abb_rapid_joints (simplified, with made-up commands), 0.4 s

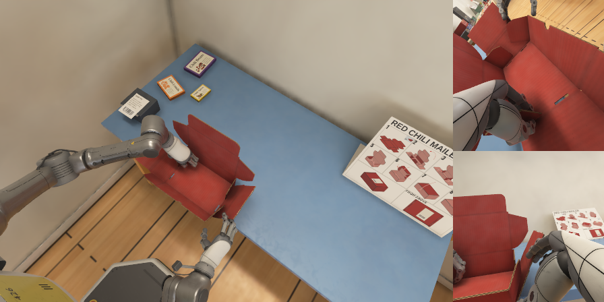R joints -15 11 -28 122 -24 -30 72, 514 -124 880, 57 56 -60, 82 -39 42, 77, tips 11 6 134, 25 98 135, 7 99 135, -11 97 131. L joints 35 31 -35 97 55 -80 -41, 642 159 825, 16 22 -96, -13 97 20, 13, tips 19 -52 130, 26 -67 136, 5 -96 134, -11 -102 131. Torso joints 751. Base. Camera 367 -247 1828, 38 25 -89, 60 -80 3
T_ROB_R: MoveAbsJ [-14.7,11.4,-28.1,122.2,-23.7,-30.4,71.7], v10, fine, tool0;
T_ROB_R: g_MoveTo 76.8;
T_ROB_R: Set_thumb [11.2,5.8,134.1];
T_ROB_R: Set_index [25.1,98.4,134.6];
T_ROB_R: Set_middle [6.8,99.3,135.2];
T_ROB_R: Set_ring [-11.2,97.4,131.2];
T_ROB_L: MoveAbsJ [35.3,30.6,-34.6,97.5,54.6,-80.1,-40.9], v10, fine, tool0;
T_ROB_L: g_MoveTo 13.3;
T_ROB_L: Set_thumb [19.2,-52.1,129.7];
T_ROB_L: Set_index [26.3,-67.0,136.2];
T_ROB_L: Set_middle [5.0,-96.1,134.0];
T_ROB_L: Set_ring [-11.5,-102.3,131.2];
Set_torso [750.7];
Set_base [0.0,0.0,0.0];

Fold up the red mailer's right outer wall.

T_ROB_R: MoveAbsJ [-10.9,9.3,-31.7,120.0,-28.2,-34.3,74.4], v100, fine, tool0;
T_ROB_R: g_MoveTo 73.2;
T_ROB_R: Set_thumb [10.7,5.8,134.1];
T_ROB_R: Set_index [24.1,95.8,135.6];
T_ROB_R: Set_middle [7.5,94.2,135.1];
T_ROB_R: Set_ring [-11.1,97.2,131.2];
T_ROB_L: MoveAbsJ [35.4,30.2,-35.7,96.1,54.0,-80.2,-41.3], v20, fine, tool0;
T_ROB_L: g_MoveTo 0.5;
T_ROB_L: Set_thumb [23.0,-68.3,121.0];
T_ROB_L: Set_index [24.9,-58.0,133.9];
T_ROB_L: Set_middle [6.5,-102.3,135.3];
T_ROB_L: Set_ring [-11.5,-102.1,131.2];
Set_torso [749.5];
